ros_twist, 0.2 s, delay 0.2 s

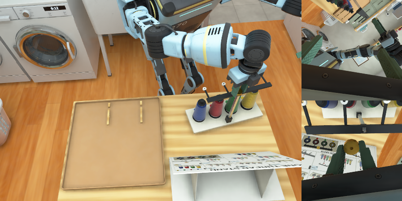R 616 -109 288, 1 -2 -100, 1 100 -2, 28. L 616 184 317, -27 -89 -38, 50 -46 73, 110. Base. Camera 950 -582 1008, -52 21 -83, 46 89 -6

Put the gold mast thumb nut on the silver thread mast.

right_twist: {linear: {x: 0.000, y: 0.070, z: -0.005}, angular: {x: -0.02, y: 0.01, z: 0.71}}
right_gripper: {position: 0.000}
left_twist: {linear: {x: 0.000, y: 0.000, z: 0.000}, angular: {x: 0.00, y: 0.00, z: 0.00}}
left_gripper: {position: 0.110}
cmd_vel: {linear: {x: 0.000, y: 0.000}, angular: {z: 0.00}}
